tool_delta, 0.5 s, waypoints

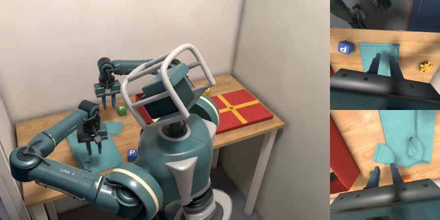R -242 896 1182, -2 100 0, -92 -1 -39, 30. L -264 919 914, -1 100 1, -97 -1 -23, 27. Base. Camera 1033, 1 61 79, 100 -2 0

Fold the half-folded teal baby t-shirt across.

R494463587500500497497 L477411560500501534500 B500500500
